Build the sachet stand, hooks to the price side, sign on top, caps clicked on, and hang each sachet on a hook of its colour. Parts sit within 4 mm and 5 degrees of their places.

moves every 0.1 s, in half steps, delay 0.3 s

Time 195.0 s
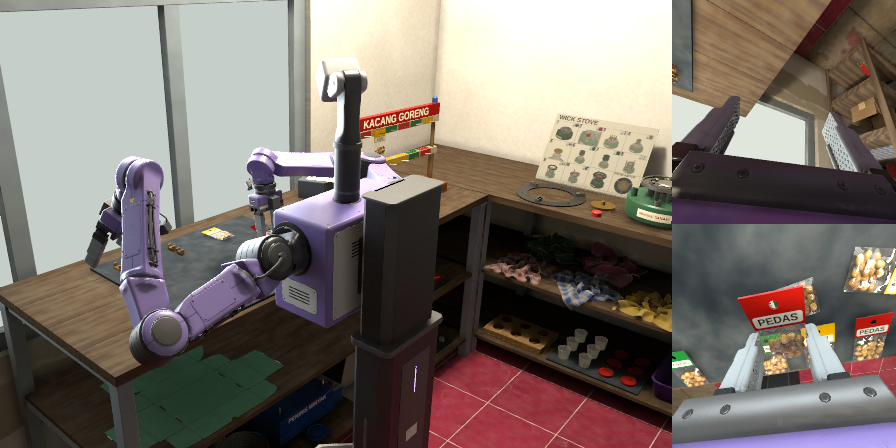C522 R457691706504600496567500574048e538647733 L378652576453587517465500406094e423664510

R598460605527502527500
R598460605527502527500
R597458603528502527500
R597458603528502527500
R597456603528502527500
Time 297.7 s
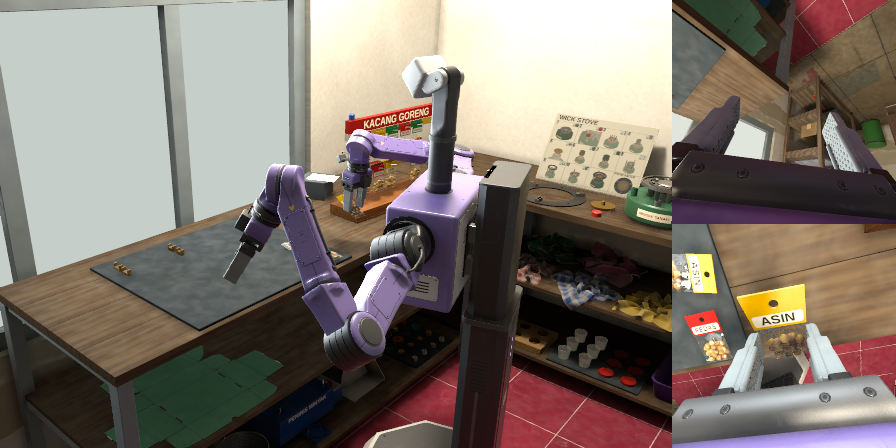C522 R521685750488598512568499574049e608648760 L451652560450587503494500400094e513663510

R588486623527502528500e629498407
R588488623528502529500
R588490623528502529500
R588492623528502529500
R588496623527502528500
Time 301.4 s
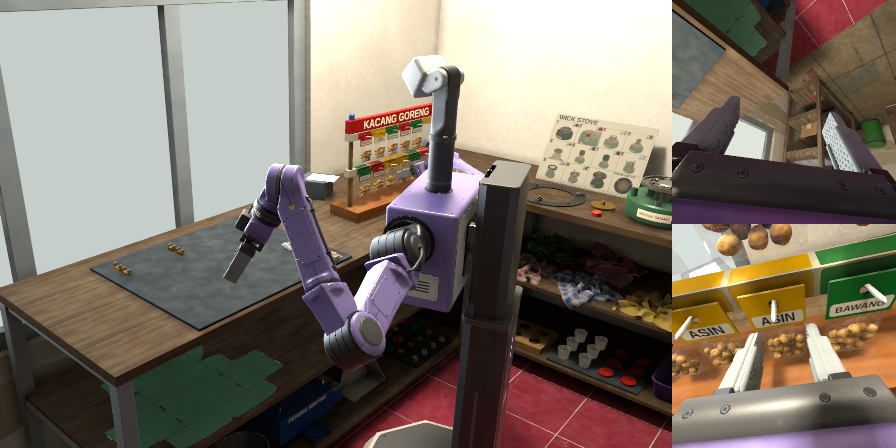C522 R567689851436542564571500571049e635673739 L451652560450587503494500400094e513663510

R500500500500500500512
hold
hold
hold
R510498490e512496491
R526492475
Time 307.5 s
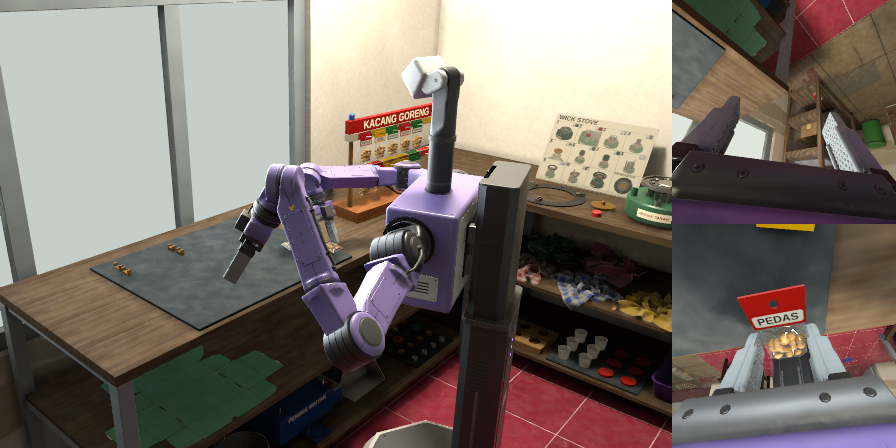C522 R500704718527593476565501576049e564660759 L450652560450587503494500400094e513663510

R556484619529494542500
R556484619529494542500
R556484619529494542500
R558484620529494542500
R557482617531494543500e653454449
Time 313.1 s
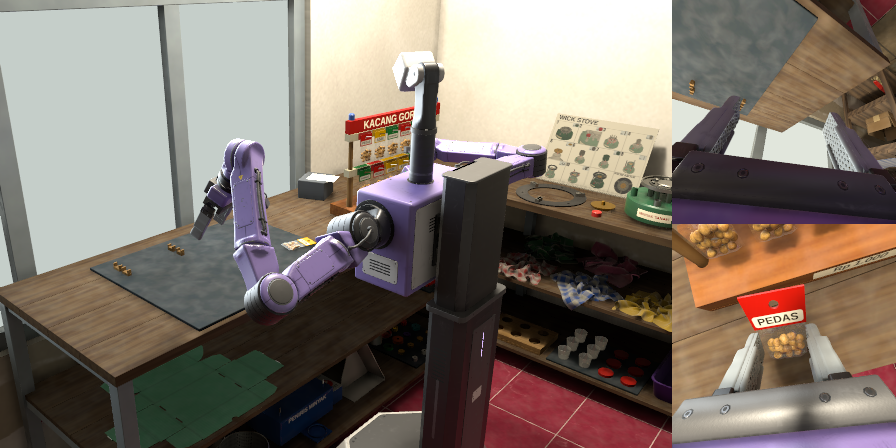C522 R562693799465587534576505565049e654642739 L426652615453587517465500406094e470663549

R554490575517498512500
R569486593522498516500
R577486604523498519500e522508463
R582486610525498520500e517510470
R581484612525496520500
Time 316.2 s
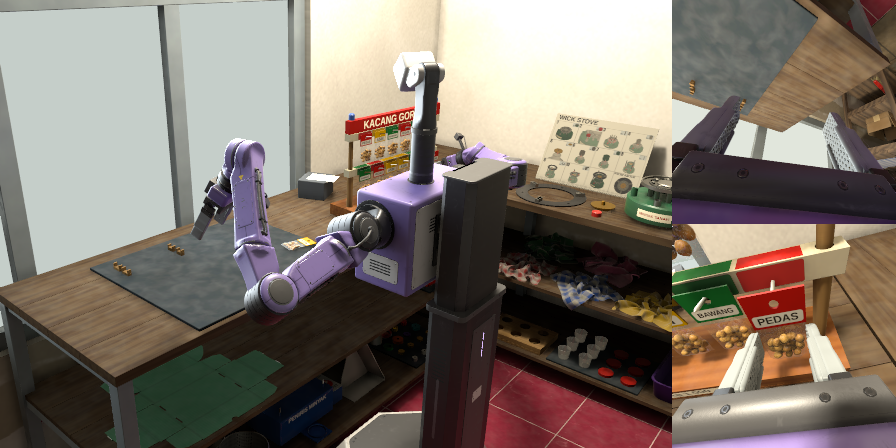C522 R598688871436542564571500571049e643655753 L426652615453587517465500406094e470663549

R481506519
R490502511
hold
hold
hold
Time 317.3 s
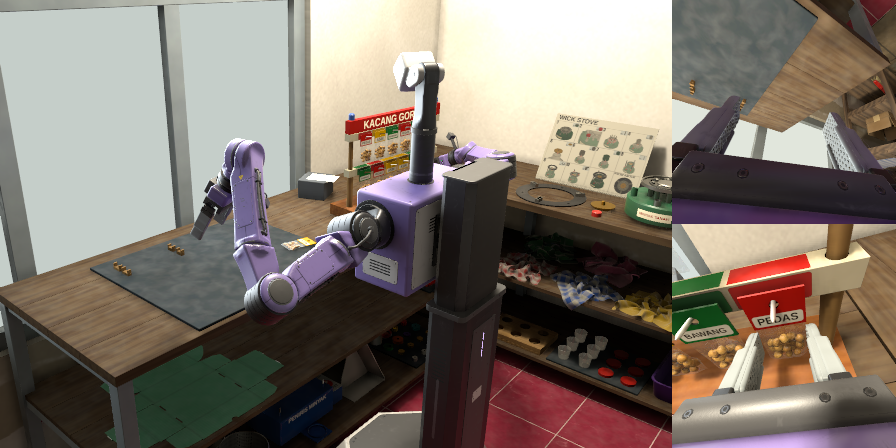C522 R593689876436543564571500570061e637653758 L426652615453587517465500406094e470663549

R525492473
R535486444496500501500
R533476414491500501500
R512472390480500501500
R481472374472502501500e571502415
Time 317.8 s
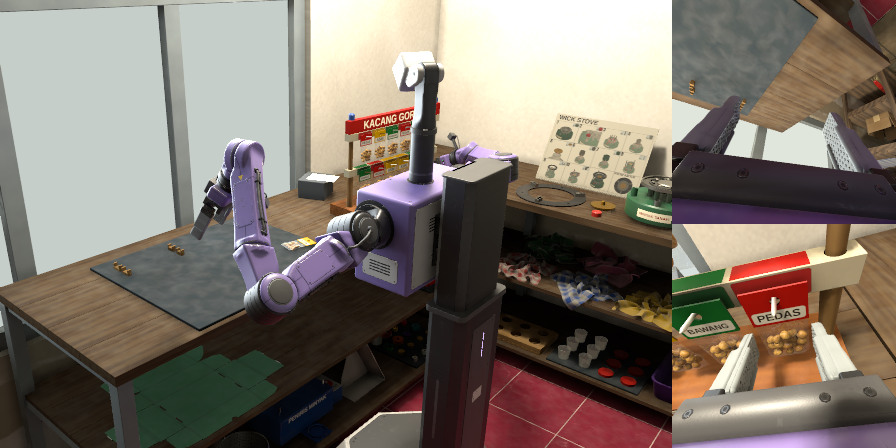C522 R596688873436543564571501570061e641655755 L426652615453587517465500406094e470663549

R455476369467502499500e555484428
R437482369463504497500e546468436
R428488368460504498500
R424492369460506498500
R421494370459508496500
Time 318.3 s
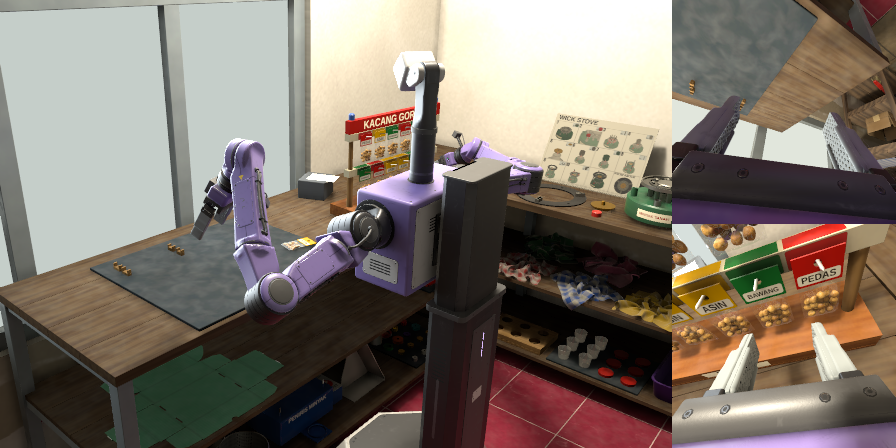C522 R593683849437553557572513568061e654656739 L426652615453587517465500406094e471663549

R418496373460512494500
R417498375460514494505e504466489
R413500375460516492500
R412502377458516491505
R410504378458518491500
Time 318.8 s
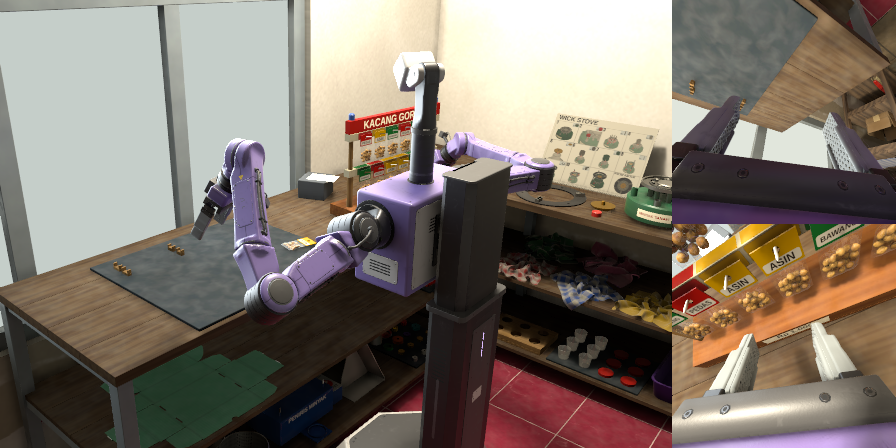C522 R576682822443570544578529555066e659650732 L426652615453587517465500406094e470663549

R407506381458520491504
R403508385459524490500
R403508386461526490500
R401510390461528490500
R400510394461530490500
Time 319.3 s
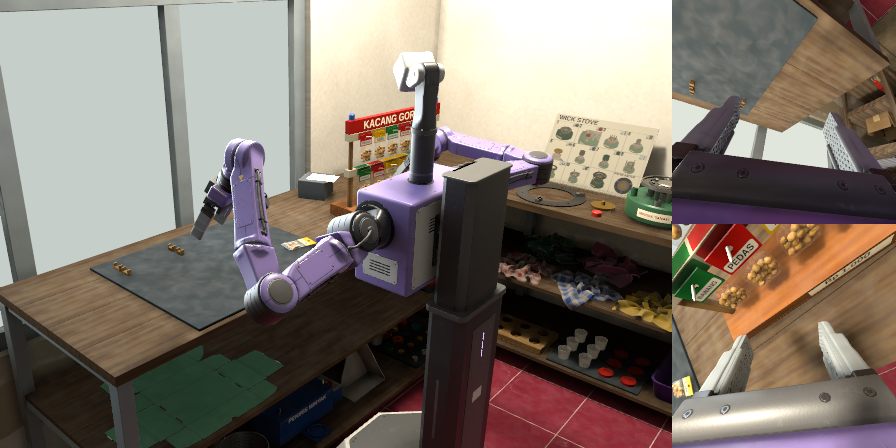C522 R558683798453583530586537534075e656646737 L426652615453587517465500406094e470663549

R399512398461530490500
R397512402463532491500
R398514406463532491500
R397514408465534492500
R398516412465536492500e377518571 Le500502500
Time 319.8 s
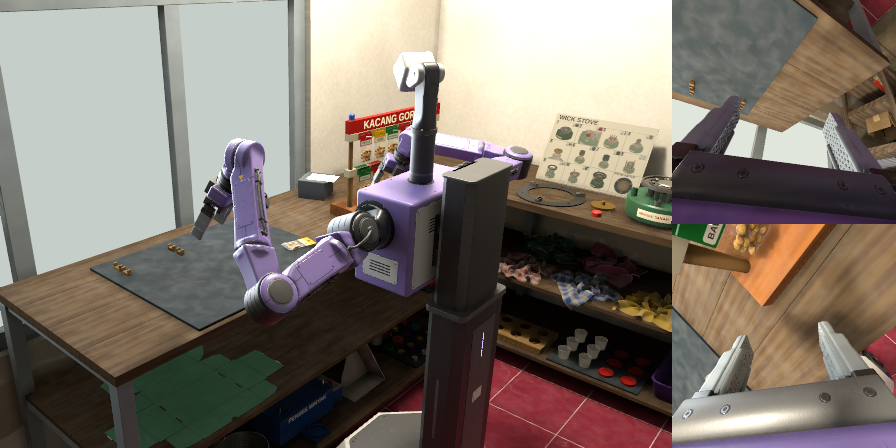C522 R540685779463591517593536509075e641648754 L426652615453587517465500406094e470663549

R396516416467536492500e374520561
R397518421466536494500e374526548
R396518422467536497500
R397518425467538497500
R398520429469538497500
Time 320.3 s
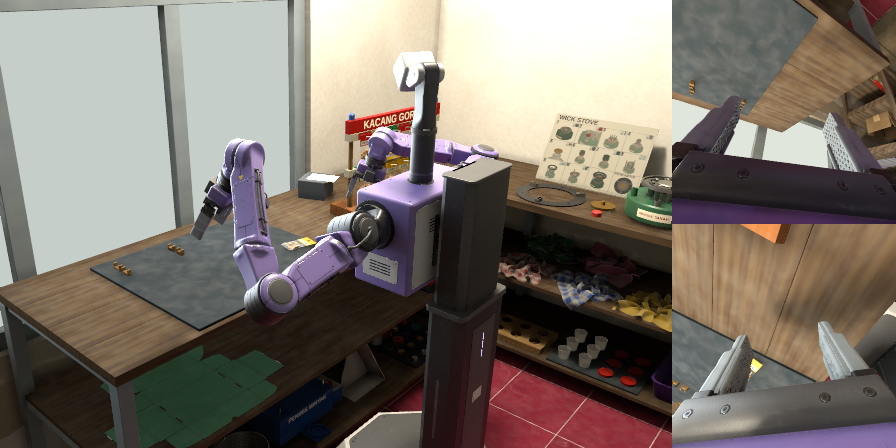C522 R519688762471596502593529477075e617651769 L426652615453587517465500406094e470663549

R396520433469540497500
R398522436469540497500
R397522438471540498500
R398522442470540500500
R397522444472540501500e407542481
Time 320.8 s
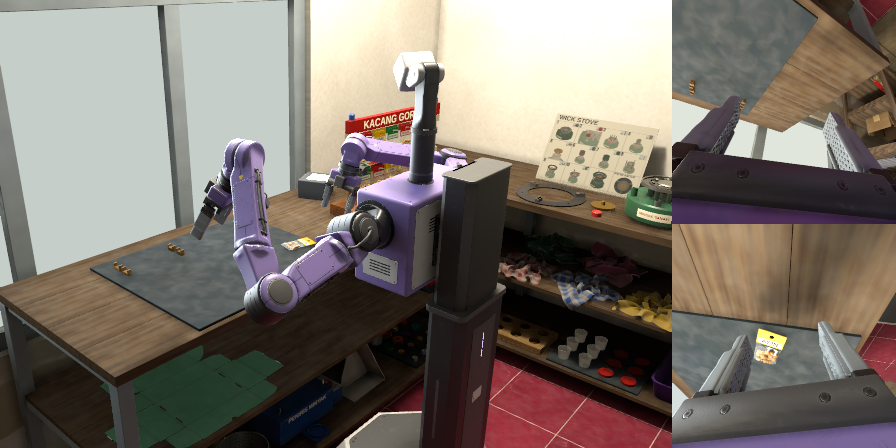C522 R498692748472595489583518448075e594656772 L426652615453587517465500406094e470663549

R397528448471540503500
R401540450473540503500
R418552462478534503500
R444564473484522503500
R471556487493512502500
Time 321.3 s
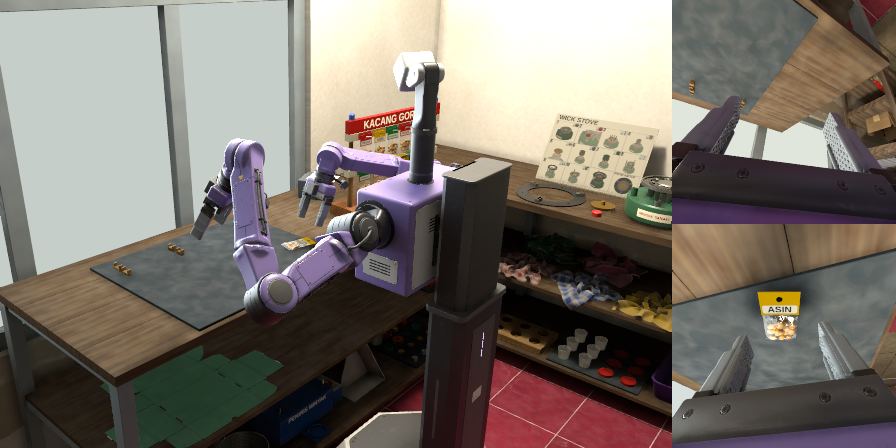C522 R478697736469592478566505425075e574664769 L426652615453587517465500406094e470663549

R489538496
R497518501499502502500
hold
hold
hold
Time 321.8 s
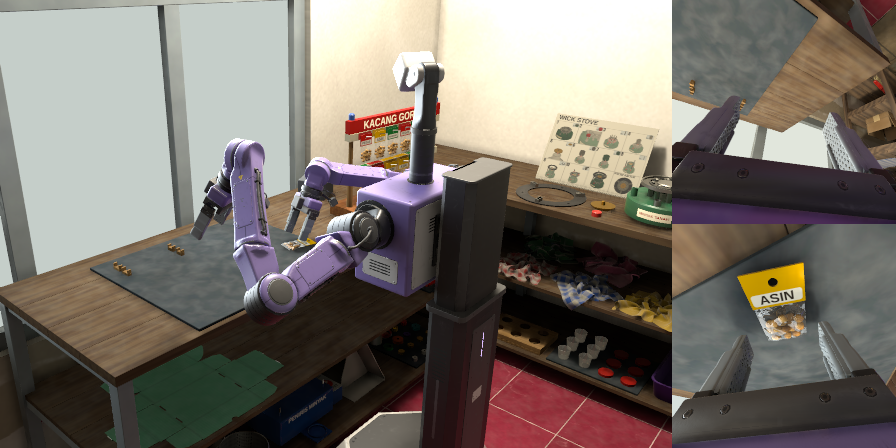C522 R471706732466591476558500418075e570670766 L426652615453587517465500406094e470663549

R502514501
R503526499
R503538499
R503536499
R502526501502500501500
hold
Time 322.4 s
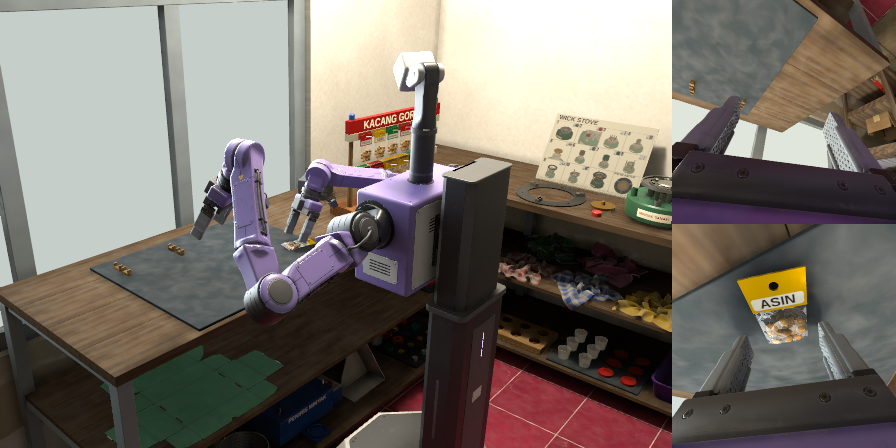C522 R471709732465590475558500418075e571672765 L426652615453587517465500406094e470663549

hold
R500500500500500500473
hold
hold
hold
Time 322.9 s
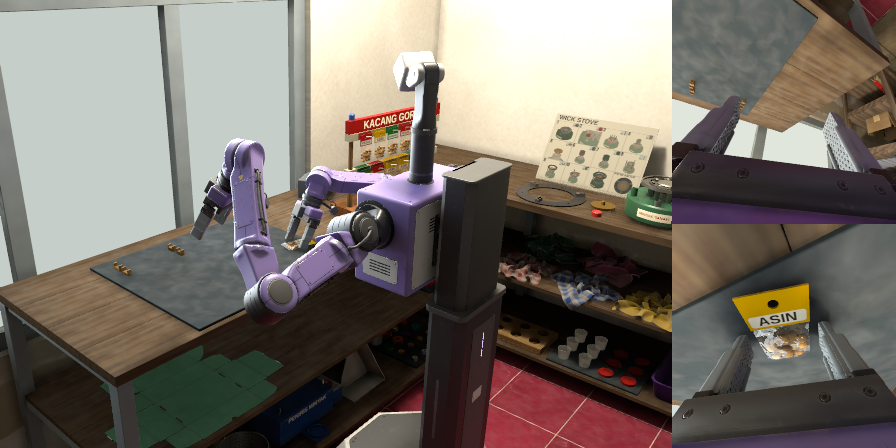C522 R471713732465591476558500418075e571673765 L426652615453587517465500406094e470663549

R500500500500500500494
hold
R500496500
R502470501
R509442505502496501500
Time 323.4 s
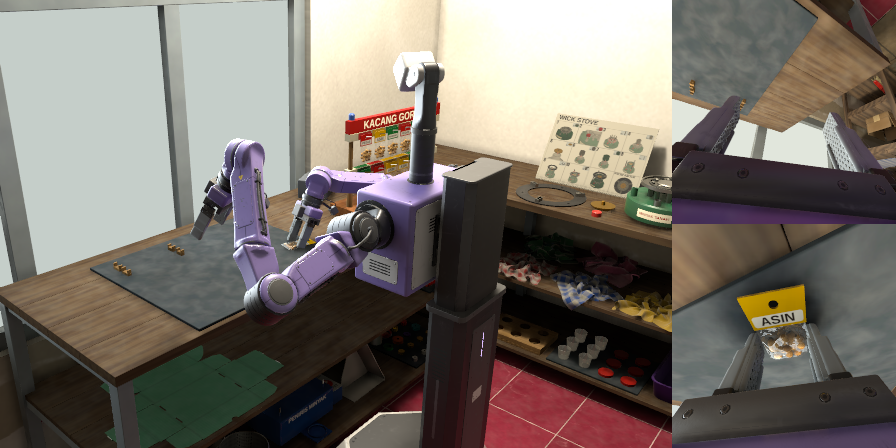C522 R471713732465591476558500418048e571673765 L426652615453587517465500406094e470663549

R533420516508486501508
R562414529517476500500
R586426537522466497500
R601438545526462499500
R608450549529460497500
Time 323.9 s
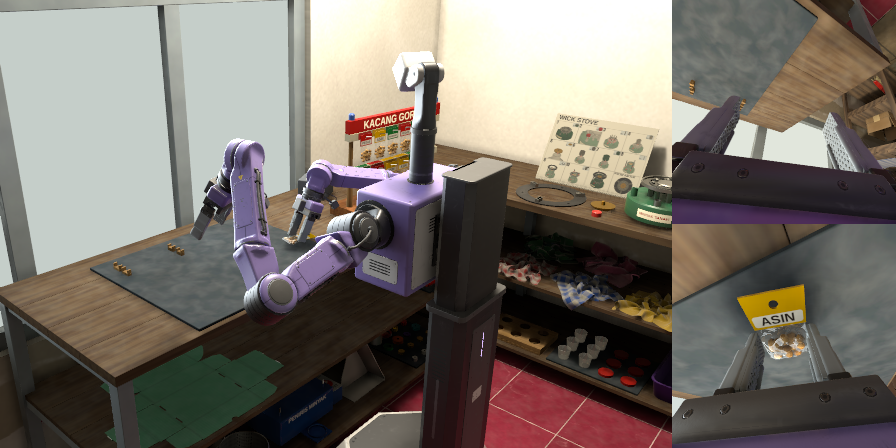C522 R473704734466591477561502420048e573668768 L425652615453587517465500406094e470664549

R608454554530458500500
R609456556530458500500
R609458558530458500500
R610458561530460500500
R609458563532460501500
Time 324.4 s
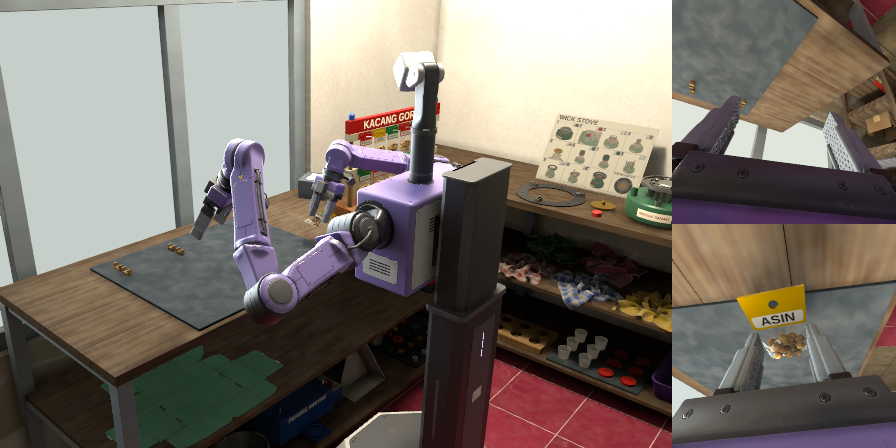C522 R493692743470594486579516440049e591657772 L426652615453587517465500406094e470664549

R610458567531462503500
R609456569533462503500
R610456573535462504500
R611458576535462504500
R610458580534464506500
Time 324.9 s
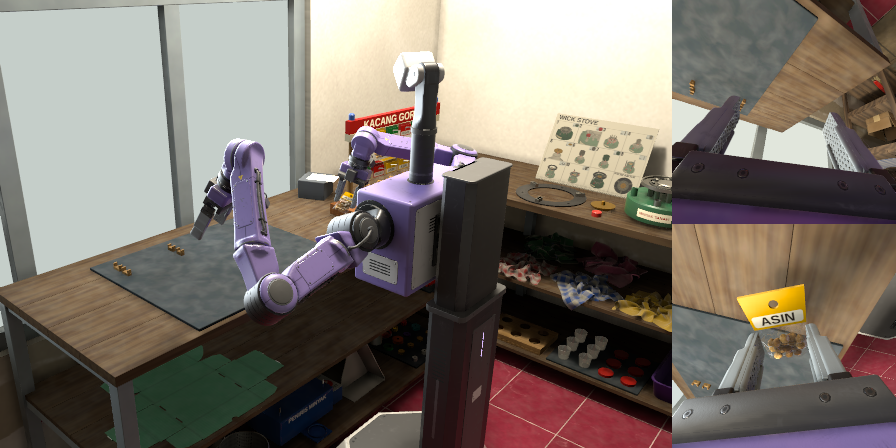C522 R514684755471596498591527468049e614650770 L426652615453587517465500406094e470664549

R610458584534464506500
R609458588536466507500e616494414
R608460590538466507500e607492409
R607460594537468509500
R606460595537470509500
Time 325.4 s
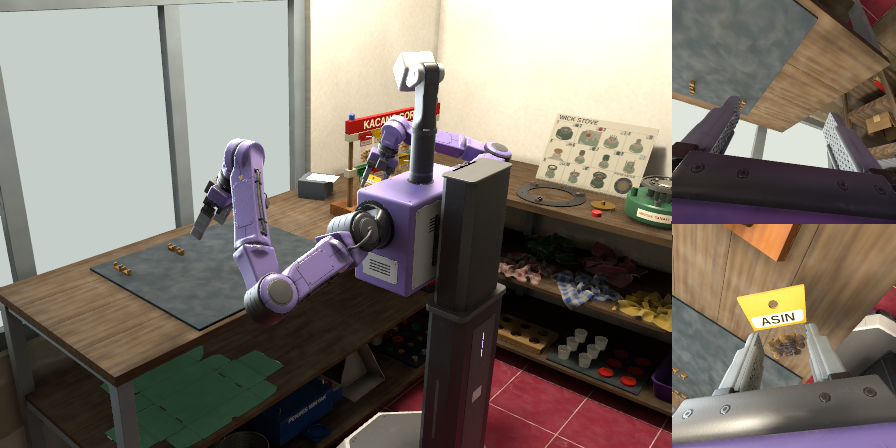C522 R536675771465593512594535500049e638648757 L426652615453587517465500406094e470664549

R604460601537472509500
R601464602539474510500
R600464606539474510500e541508432
R598466607540476508500
R597468609540478508500
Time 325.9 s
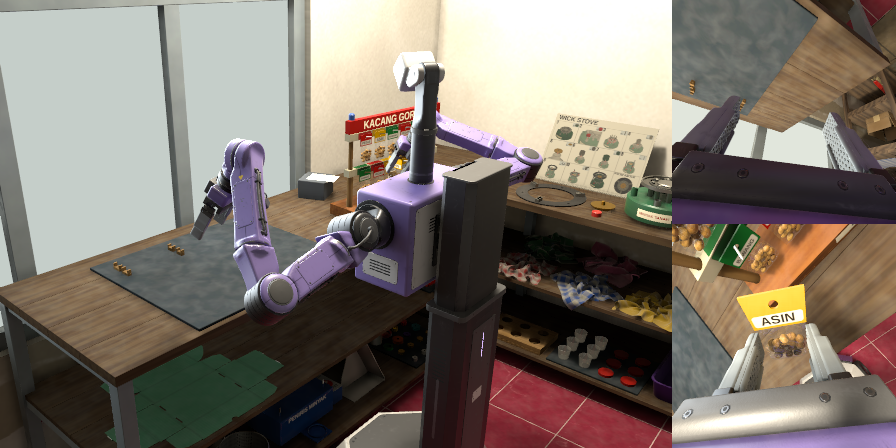C522 R557667790455585526588537529049e654648739 L426652615453587517465500406094e470663549

R594470610540482508500
R591470613540484508500
R588472616540484508500e501516498
R586474620540486506500e494514511
R584476621540488506500e492508516
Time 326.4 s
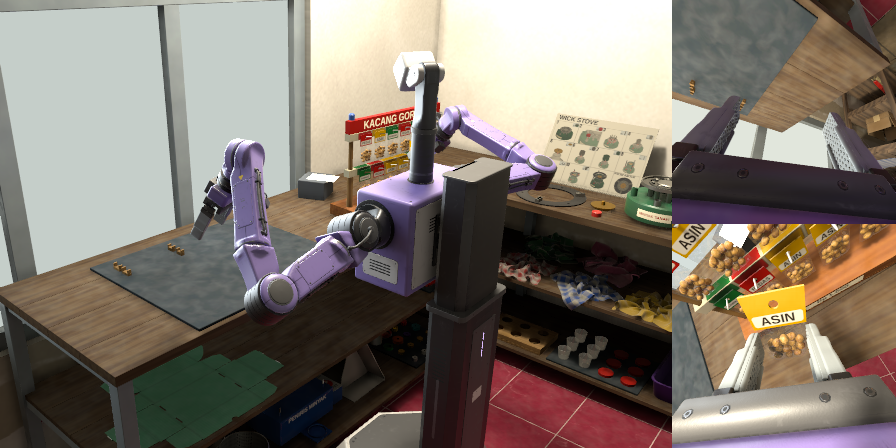C522 R576660812445573540579532552049e659651731 L426652615453587517465500406094e470663549

R583478625541492504500
R580480626541494504500
R577480628540496502500
R569484629538496501500
R548492628534498500500
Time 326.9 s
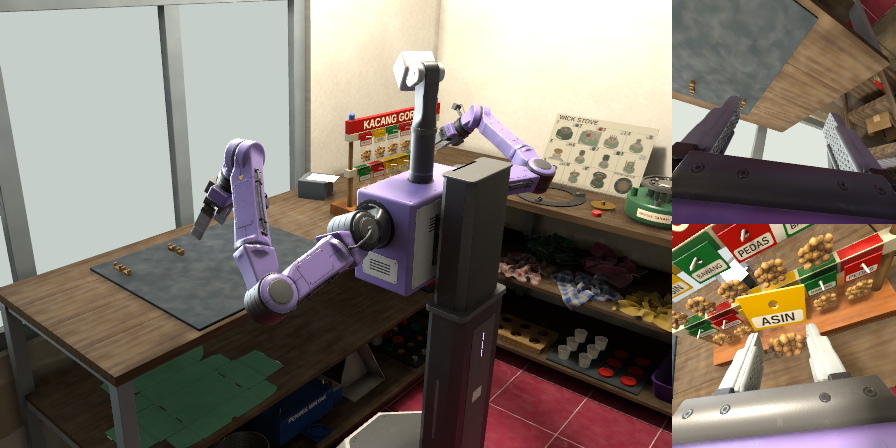C522 R593655836437558552573519566049e657653735 L426652615453587517465500406094e470664549

R521498624530500500500
R492506605522502499500
R471510581
R470508549
hold
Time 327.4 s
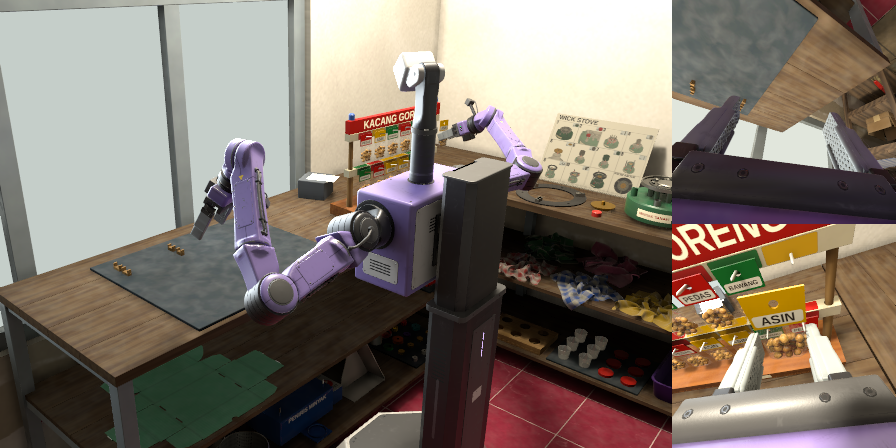C522 R604654863435543563571502571049e648653748 L426652615453587517465500406094e470664549

hold
hold
hold
hold
hold
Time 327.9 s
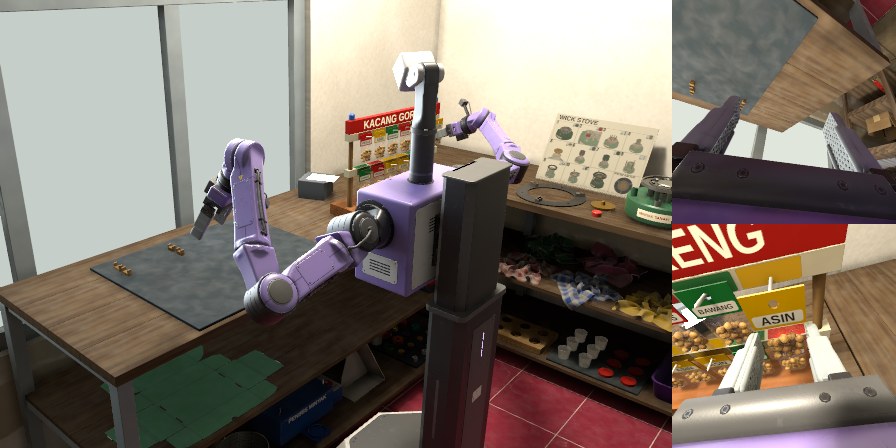C522 R601655869436542565571500570049e643651752 L426652615453587517465500406094e470663549

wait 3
R488500509500498500500
R477502517
R468504525
R468508529
R470508530
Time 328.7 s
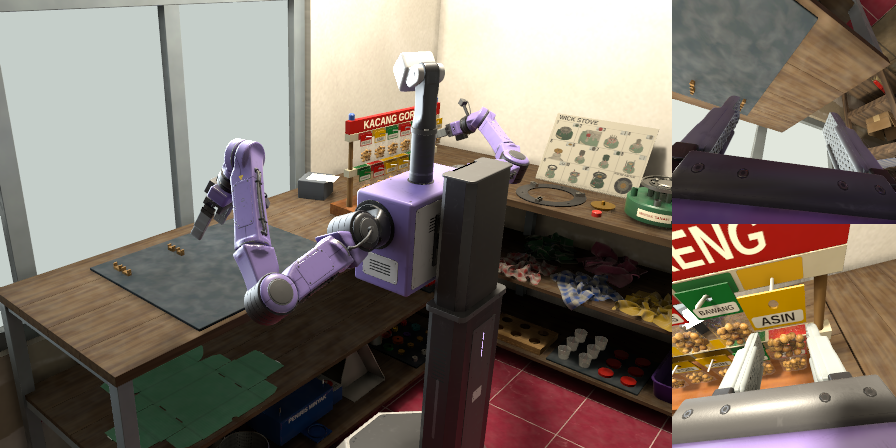C522 R599655870436542564571500571049e642651754 L426652615453587517465500406094e470663549

R473508527
R481506519
hold
hold
hold
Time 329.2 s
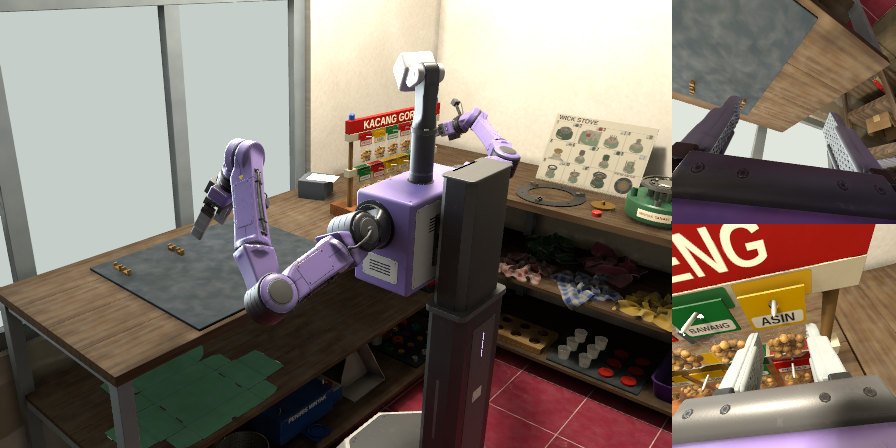C522 R593657876436542564571500571049e636649758 L426652615453587517465500406094e470663549

hold
R500500500
R500500500500500500512
hold
hold
hold
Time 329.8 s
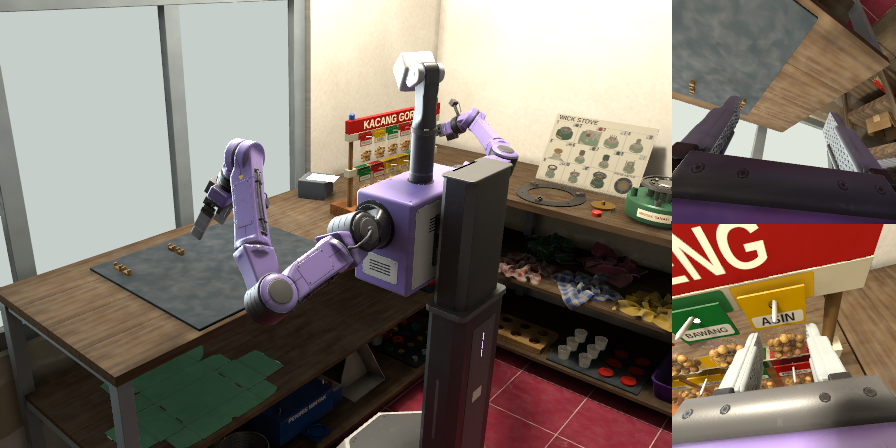C522 R593657876436542564571500571061e636649759 L426652615453587517465500406094e470663549

R503498497
R517494483
R536488464500500500511
R559472442
R572454428500500500514
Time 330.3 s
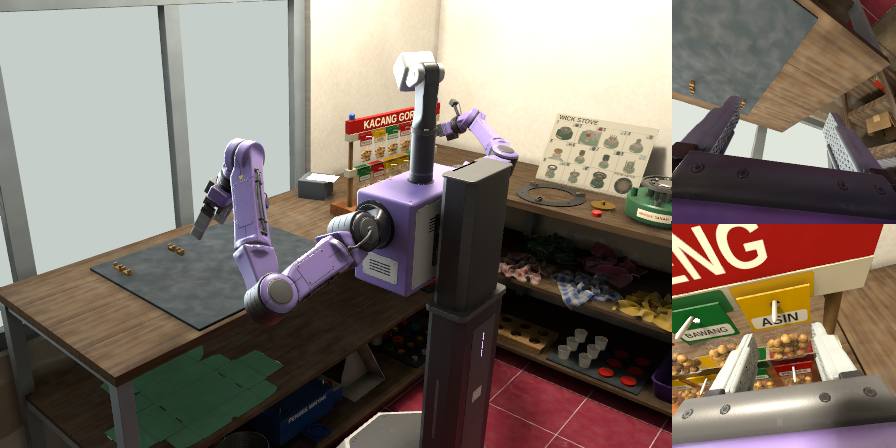C522 R594656875436542564571500571061e637649758 L426652615453587517465500406094e470663549

R580436420e558514444
R578430420498500499509e551506448
R567434431
R554446445
R534464465500498500500
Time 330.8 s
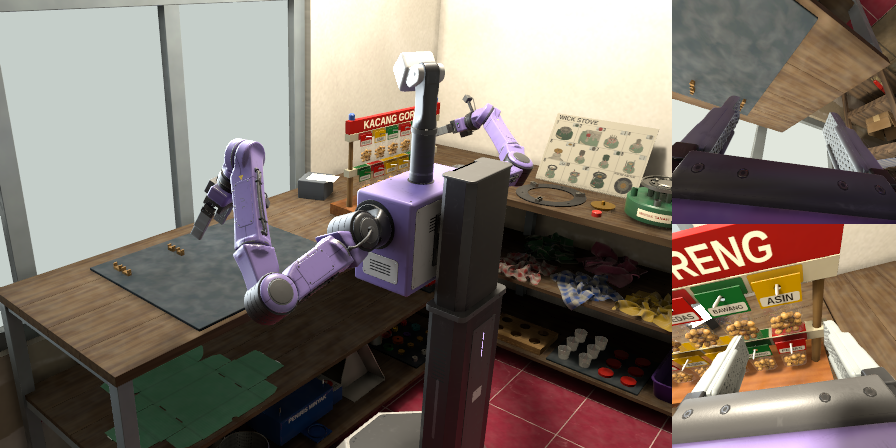C522 R607648862436542564571500570094e648652748 L426652615453587517465500406094e470663549

hold
hold
hold
hold
hold
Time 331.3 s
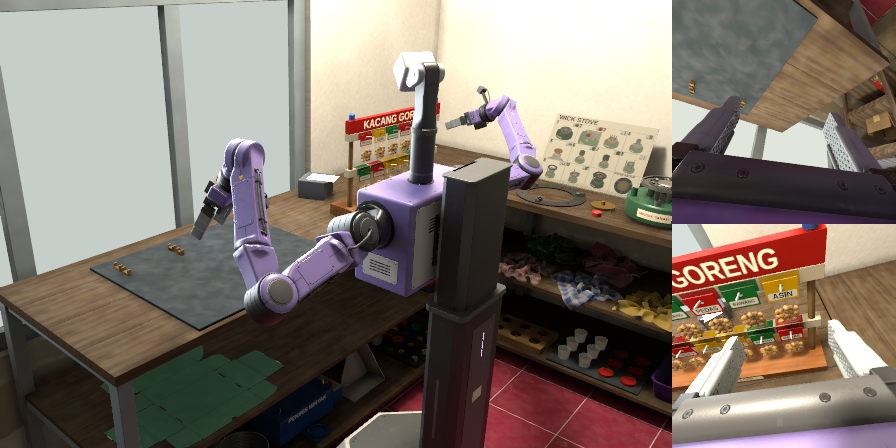C522 R614641855436542564571500571094e651653744 L426652615453587517465500406094e470663549

hold
hold
hold
hold
hold
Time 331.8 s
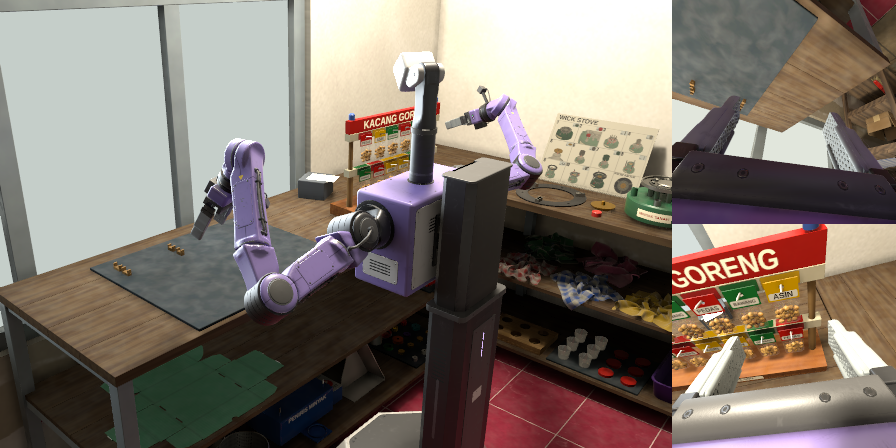C522 R614641855436542564570500571094e651653744 L426652615453587517465500406094e470663549

hold
hold
hold
hold
hold
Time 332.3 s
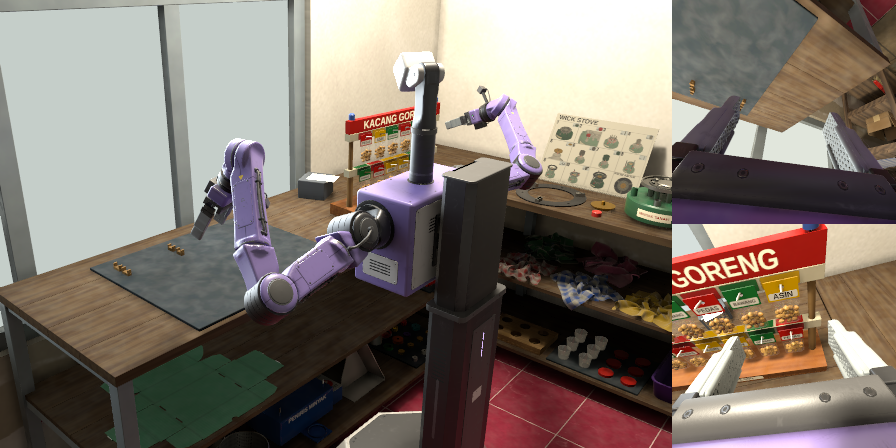C522 R614641855436542564570500571094e651653744 L426652615453587517465500406094e470663549

done
